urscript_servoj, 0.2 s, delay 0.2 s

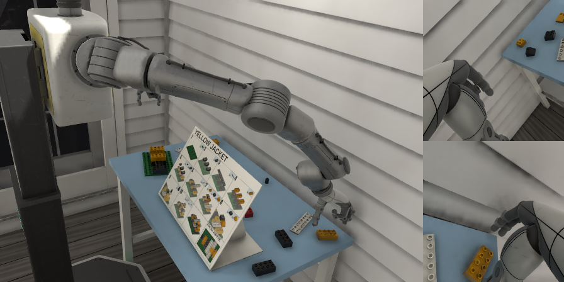R joints 66 59 -112 54 -103 15 -122, 697 -513 809, 0 0 -100, 93 -35 0, 88, tips 10 -1 134, 25 103 135, 7 103 135, -11 44 71. L joints -12 55 0 120 53 -59 1, 474 470 901, 0 0 -100, -94 33 0, 49, tips 11 -6 134, 16 -95 135, 7 -47 80, -11 -44 71. Torso joints 822. Base. Camera -170 -1097 1572, 49 74 -46, 85 -52 6
servoj([1.1474, 1.0278, -1.9538, 0.9386, -1.7992, 0.2675, -2.1358]) # right
rq_move(38) # right
set_thumb([0.010, -0.001, 0.134]) # right
set_index([0.025, 0.103, 0.135]) # right
set_middle([0.007, 0.103, 0.135]) # right
set_ring([-0.011, 0.044, 0.071]) # right
servoj([-0.2133, 0.9515, 0.0042, 2.0911, 0.9229, -1.0267, 0.0222]) # left
rq_move(134) # left
set_thumb([0.011, -0.006, 0.134]) # left
set_index([0.016, -0.095, 0.135]) # left
set_middle([0.007, -0.047, 0.080]) # left
set_ring([-0.011, -0.044, 0.071]) # left
set_torso([0.822])
set_base([0.000, 0.000, 0.0000])

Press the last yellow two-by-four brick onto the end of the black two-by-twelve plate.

servoj([1.0729, 0.9752, -1.9316, 0.8348, -1.7040, 0.2207, -2.2443]) # right
rq_move(62) # right
set_thumb([0.011, 0.003, 0.134]) # right
set_index([0.025, 0.097, 0.135]) # right
set_middle([0.007, 0.096, 0.135]) # right
set_ring([-0.011, 0.044, 0.072]) # right
rq_move(132) # left
set_middle([0.007, -0.047, 0.079]) # left
set_ring([-0.011, -0.043, 0.070]) # left
